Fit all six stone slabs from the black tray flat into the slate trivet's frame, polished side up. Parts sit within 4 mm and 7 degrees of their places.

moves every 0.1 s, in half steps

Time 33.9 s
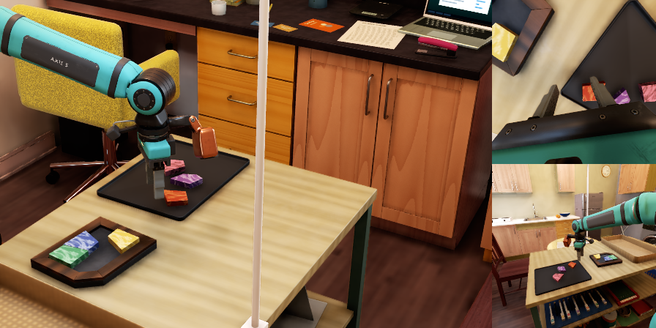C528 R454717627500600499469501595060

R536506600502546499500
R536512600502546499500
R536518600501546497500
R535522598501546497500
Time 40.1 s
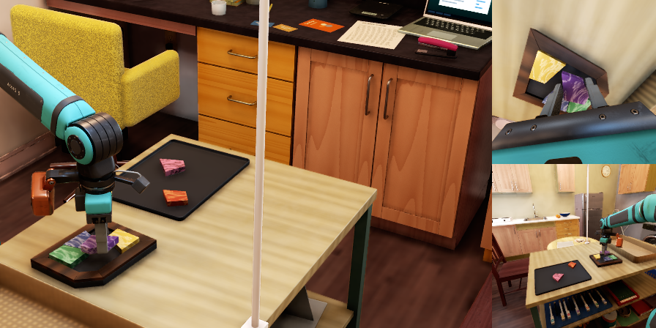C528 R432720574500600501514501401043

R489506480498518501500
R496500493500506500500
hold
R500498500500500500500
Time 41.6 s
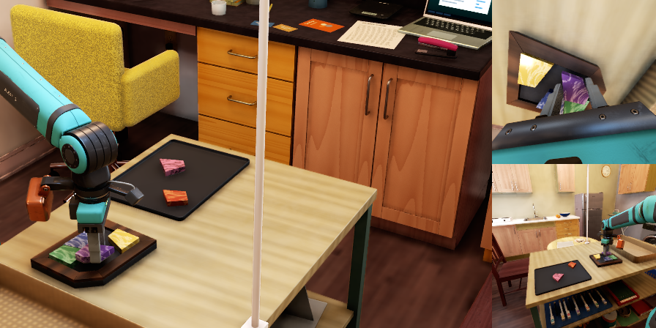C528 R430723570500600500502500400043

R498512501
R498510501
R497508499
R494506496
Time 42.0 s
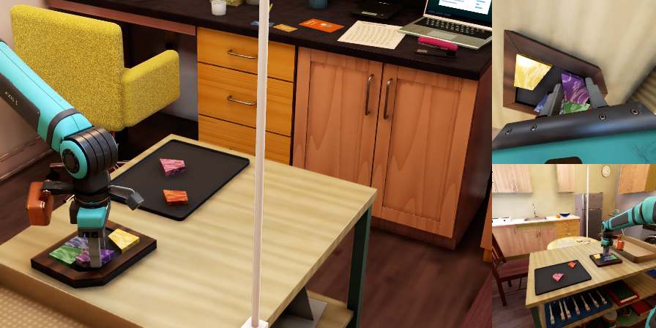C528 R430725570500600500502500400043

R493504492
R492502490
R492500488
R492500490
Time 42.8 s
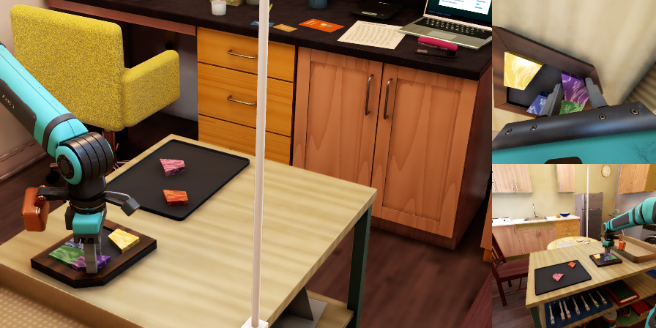C528 R429727568500600500502500400043

R498500501500500500505
hold
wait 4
R498496501
R498486501
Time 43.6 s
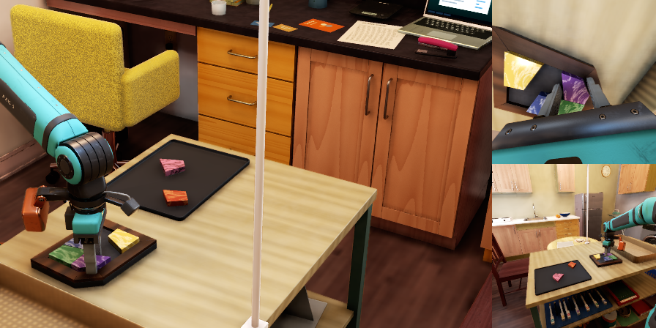C528 R429727568500600500502500400048

R499472503500498500500
R500456506500492500500
R506450517500482500500
R513454532500468500500
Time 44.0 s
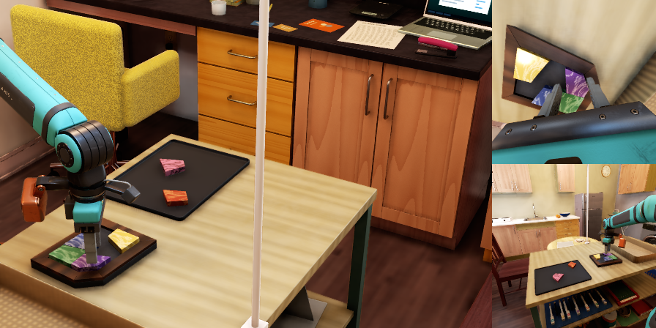C528 R429720569500600500508500400048

R522466545500458500500
R529482560500452500500
R533492567500452500520
R535498573500452500500
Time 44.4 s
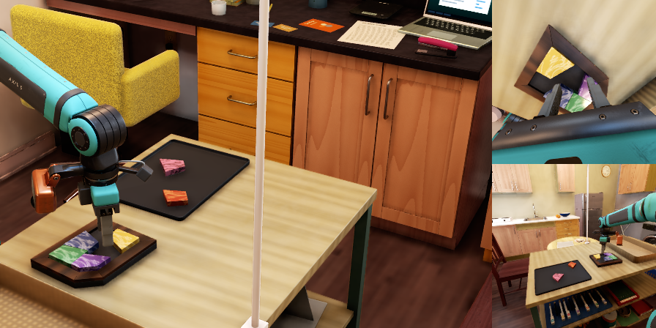C528 R434717579500600500535500406048

R535498573500452500500
R533498573502452499500
R533498573502452499500
R533498573501452497500
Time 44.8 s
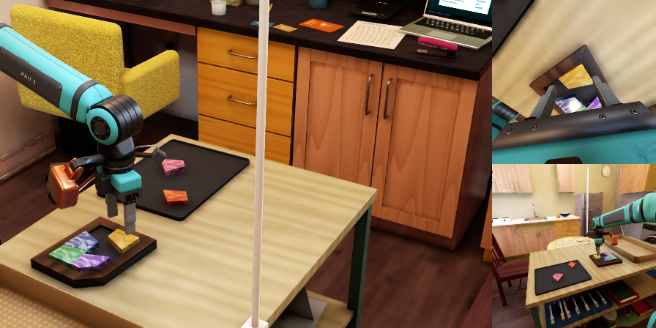C528 R439717590499600500557500418068

R535498573499452498500
R535498571499452498500
R535498571500452500500
R535498571502452499500
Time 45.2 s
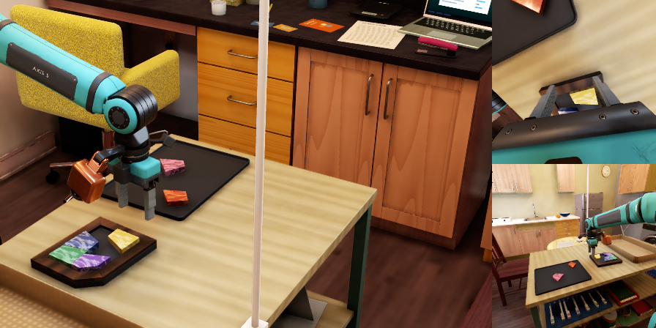C528 R446717603500600499581500441068

R535498573502452499500
R533498573502452499500
R533498573500452500500
R533500573500452500500
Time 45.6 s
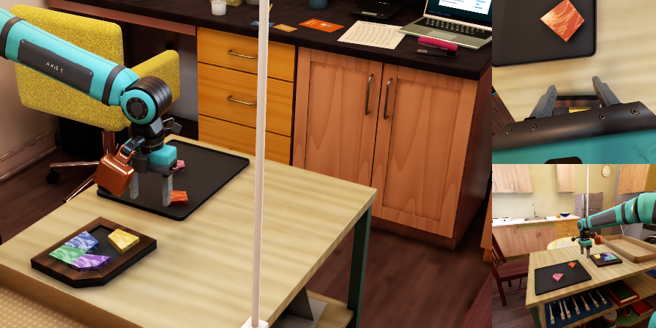C528 R453717616500600499594500466068

R535504573500452500500
R535510571502452499500
R533516571502452499500
R532522569502452499500
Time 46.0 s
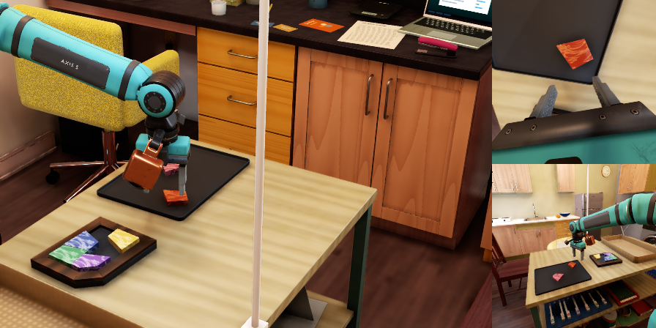C528 R458719626499600500600501491068

R530524564502452499500
R524522553502454499500
R517518538501462497500
R508510523499476498500
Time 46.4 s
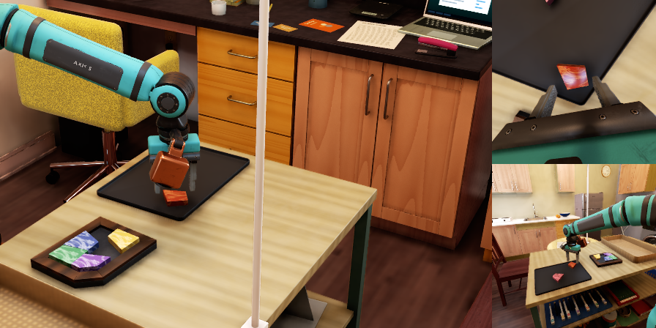C528 R463723637500600500598500521068

R502504512499488498500
R499500503
hold
hold
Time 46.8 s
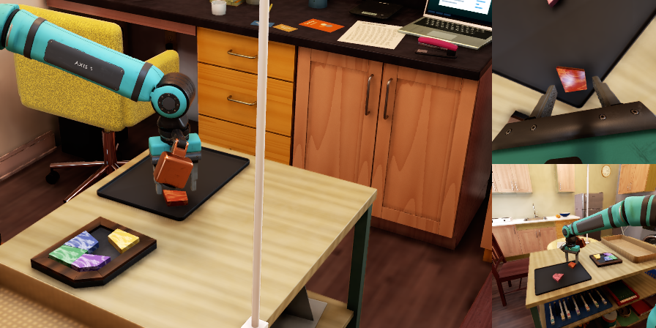C528 R464724637500600500597500524068

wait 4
R498500501
R498508501
R498516501500498500500
R496522499
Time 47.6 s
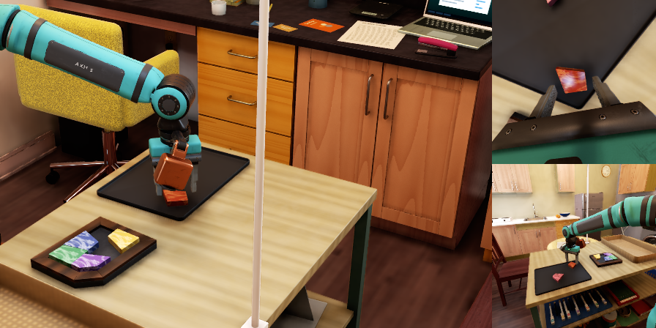C528 R464725637500600500597500524068

R496520499
R496516499
R498508501
hold
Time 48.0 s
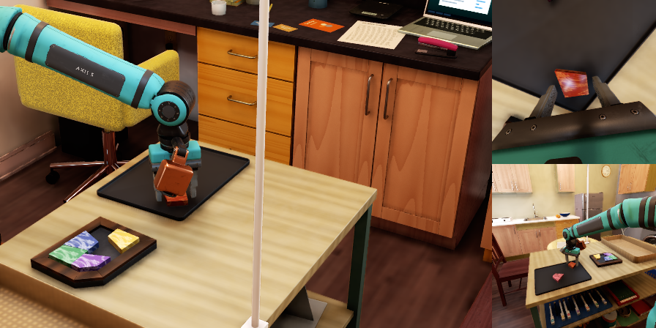C528 R463729637500600500597500525068

hold
hold
R497498499500500500478
hold
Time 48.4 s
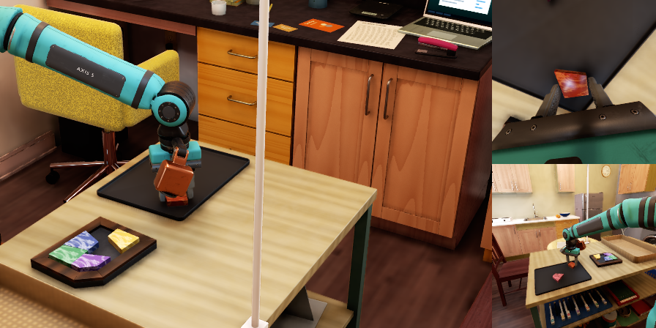C528 R463729637500600500597500525053

hold
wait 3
R498484501
R498470501
R495446497500496500500
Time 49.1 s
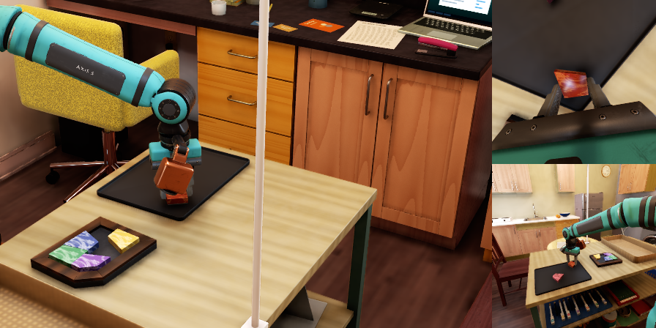C528 R464727637500600500597500525049

R489434493500488500500
R481432481499468498500
R471440470499450498500
R460460457499430498500
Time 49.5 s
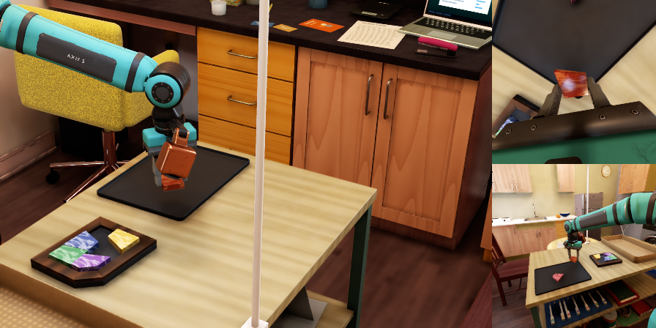C528 R460716634500600499590500543049

R453478448497416499500
R449492443497408497500
R447496444495406497500
R447498444495406497500
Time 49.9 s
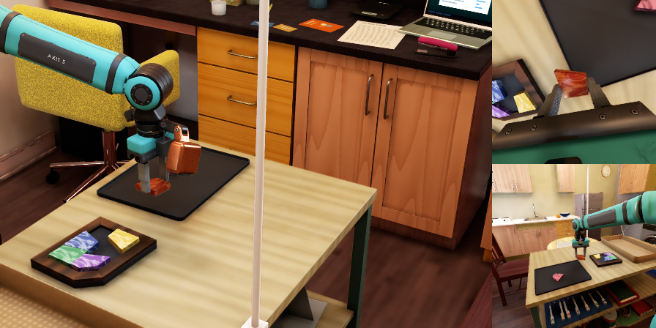C528 R453715626502600499561500579049

R447498442495406497500
R447498442496406499500
R447496442494406500500
R447498444494406500500
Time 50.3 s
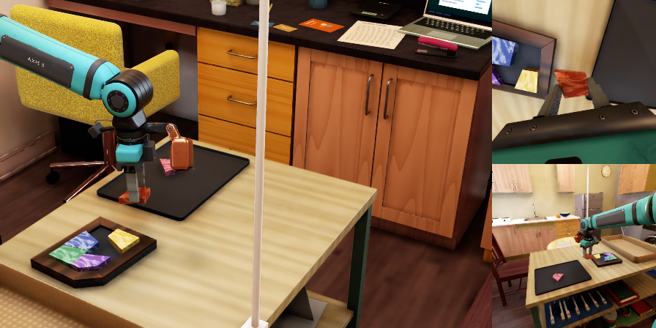C528 R443715614504600497502502600049

R447500444492404501500
R449504443492404501500
R449508443492406501500
R449514443492408501500
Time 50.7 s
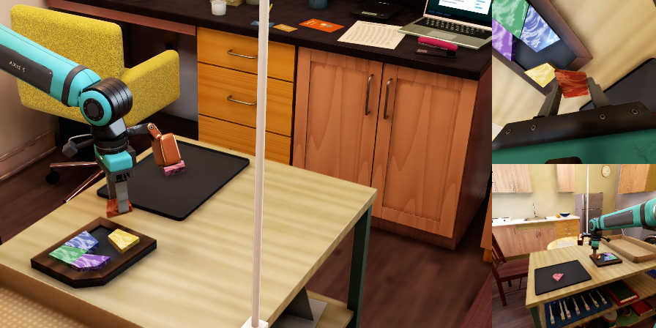C528 R435716605506600496449507585049

R450516447492412501500
R457514455494424500500
R467514465494442502500
R480508477496464501500
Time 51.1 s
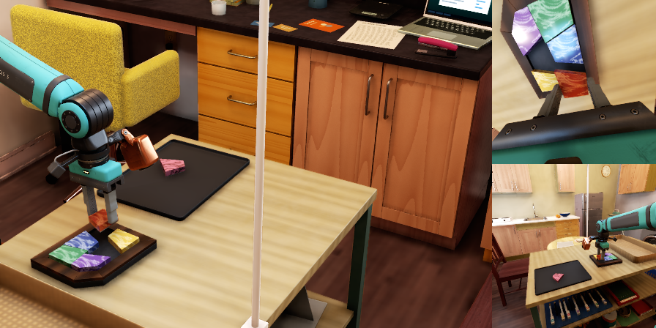C528 R428719597508600495417509556049

R490506489496480501500
R495500497
hold
hold
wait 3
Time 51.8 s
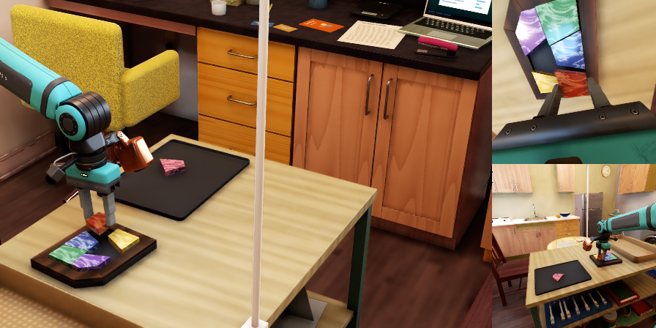C528 R427719596508600495414509551049

R498500501
R499504498
R499508498
R499512498
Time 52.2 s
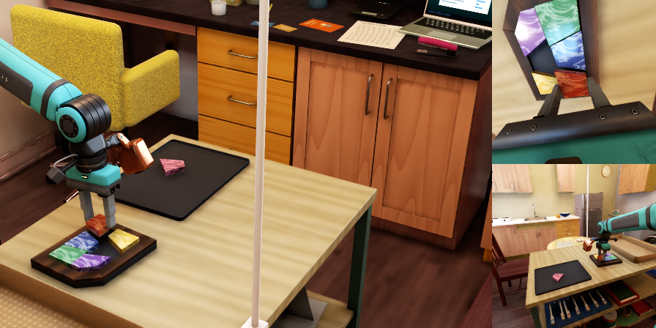C528 R428720596508600495414509551049

R498512501
R498512501
R498510501
R498510501
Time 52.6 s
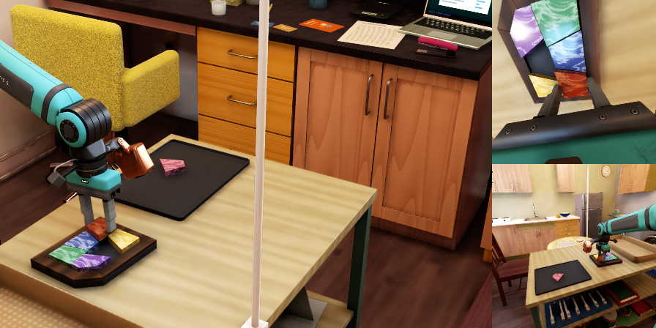C528 R427723596508600495414509551049

R499510503
R499510503
R497508503
R496506501
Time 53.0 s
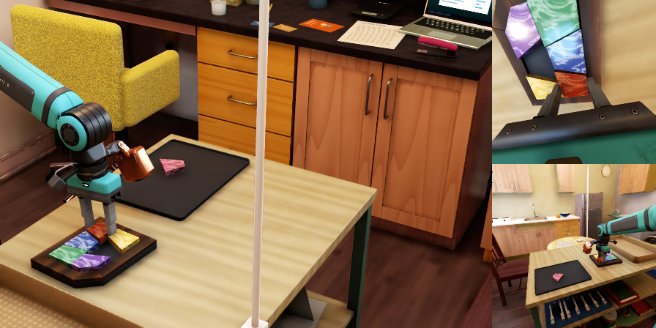C528 R428725596508600494414510551049

hold
hold
R498502501501500502505
hold
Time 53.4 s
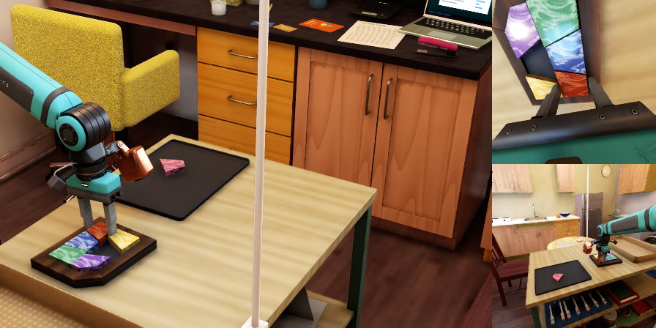C528 R427725596508599494414510551053

hold
hold
R498502501500500500500
hold
hold
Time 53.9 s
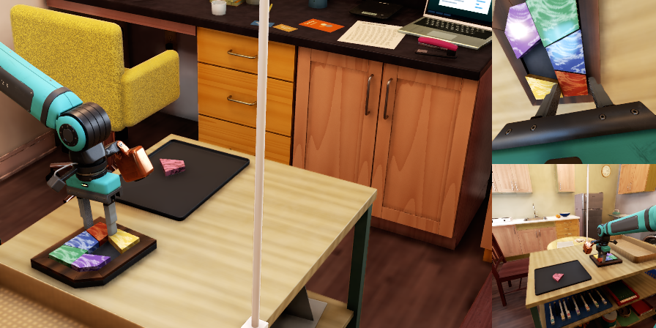C528 R427725596508600495414510551054

hold
R498494501
R499484503
R501468508501496502500
R504456518501492502500
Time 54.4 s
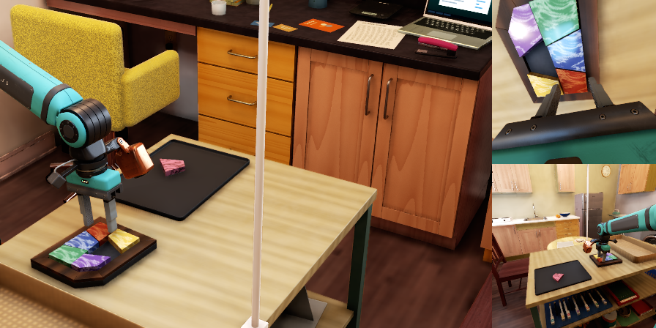C528 R427722596508600495414509550054

R514456540501482502500
R524464564499476504500
R536478593499470504500
R542488612499468504519
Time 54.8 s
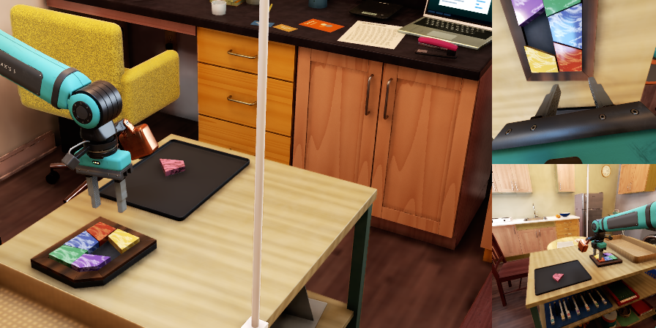C528 R431717605506600495408508539054

R549494625501468504500
R548498629501468504500
R550498629503468503500
R550500629503468503500
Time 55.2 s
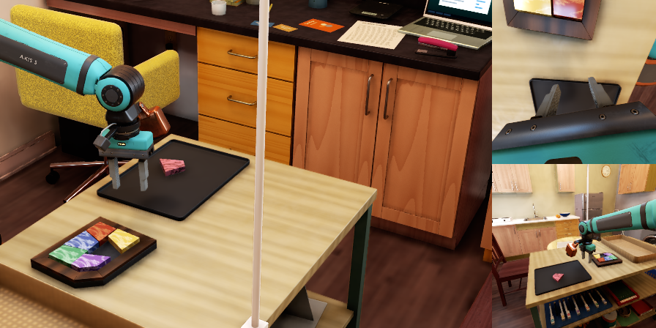C528 R440717629504600496402505519056

R550500629503468503500
R548504629503468503500
R548508629503468503500
R548516629503468503500
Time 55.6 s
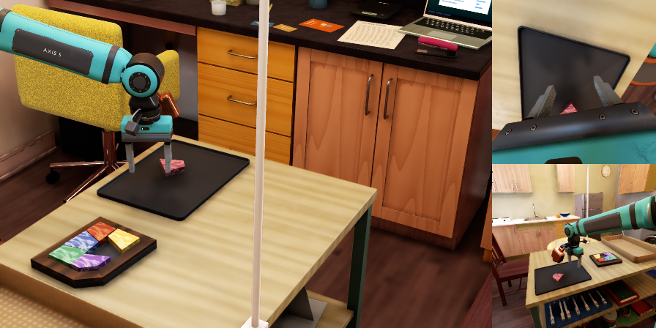C528 R449718651503600498400503500073

R549522627503468503500
R546526622503468503500
R540524605503470503500
R531522585503472503500
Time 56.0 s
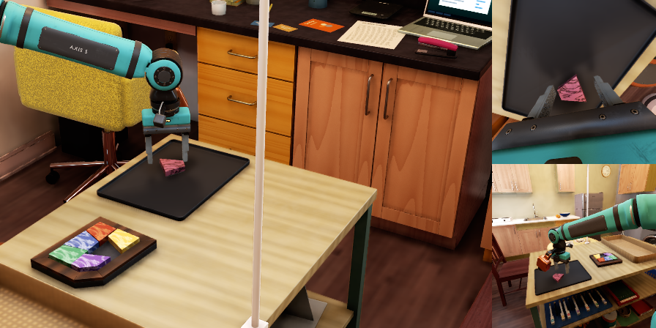C528 R457722671500600499402500482073

R519516555503480501500
R510510530503488501500
R502502512502494499500
hold
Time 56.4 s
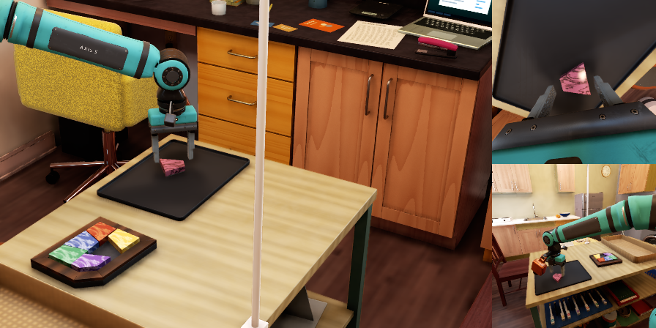C528 R459724676500600500403500474073

hold
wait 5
R498502501
R497508499
R497516499
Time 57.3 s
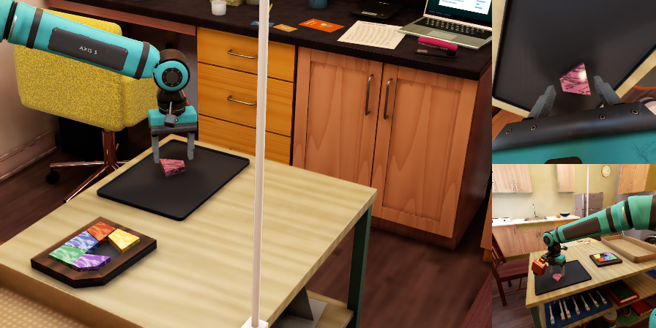C528 R459725676500600500403500474073

R497520499
R497520499
R498516501
hold
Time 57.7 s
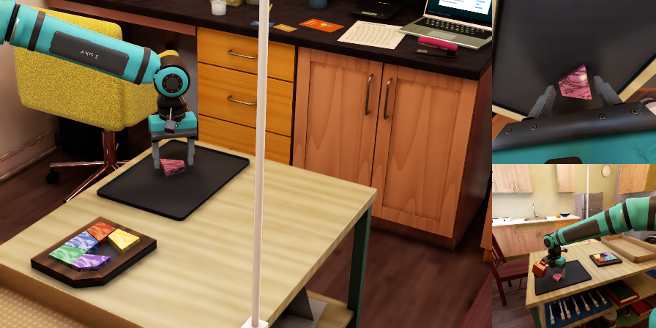C528 R459728676500600500403500474073

R498502501
hold
hold
R497498499500502500478
hold
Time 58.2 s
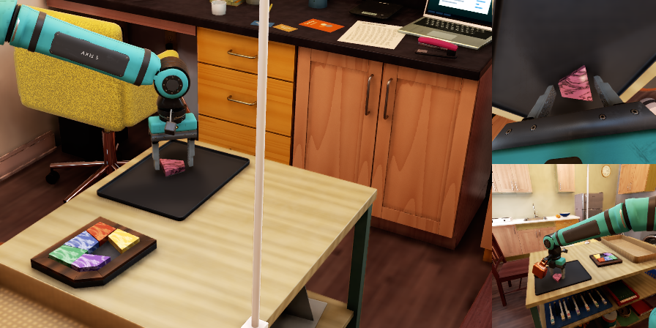C528 R459729676500600500403500474071

hold
hold
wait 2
R498490501
R498478501
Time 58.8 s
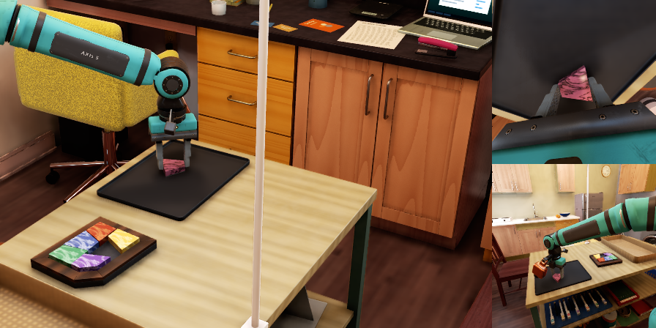C528 R459729676500600500403500475054

R497460497
R494442489500504500500
R490432472502510499500
R483432444503518501500
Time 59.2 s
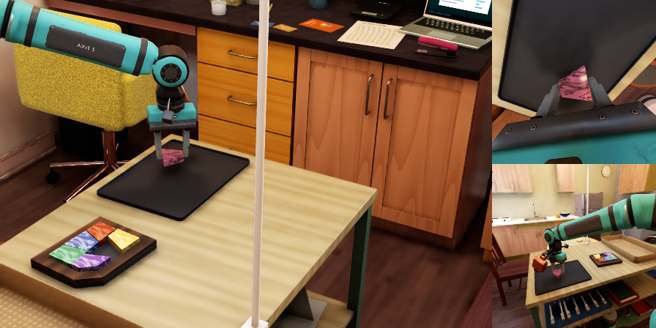C528 R458720673500600500403500478054

R475444415501524502500
R468464388501528504500
R463482373501530504500
R462492363501528504500
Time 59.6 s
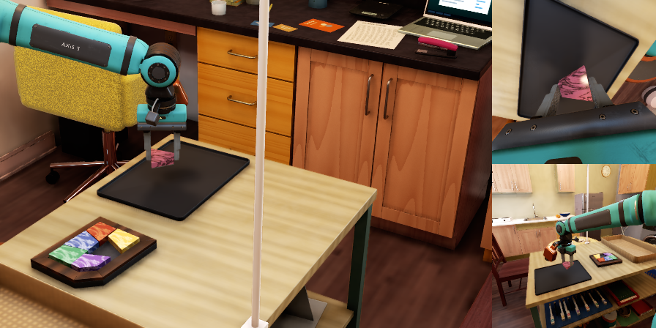C528 R453714655498600502400498494054

R459498362499528503500
R461500361499528503500
R461500361499528503500
R461498361499528504500
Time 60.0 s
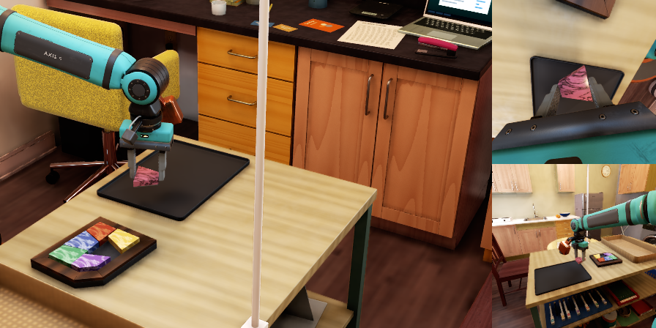C528 R448714634497600503400497508054

R461498361499528504500
R461498361497528505500
R461502361497528505500
R461508361497528505500
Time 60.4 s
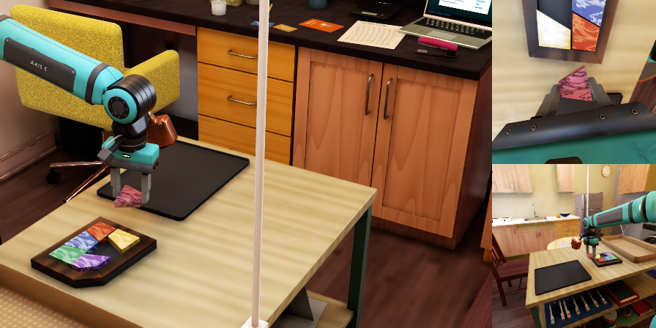C528 R442714610495600504403494525054

R461516361499528503500
R463518365499528503500
R465520377497528503500
R472518398497526505500
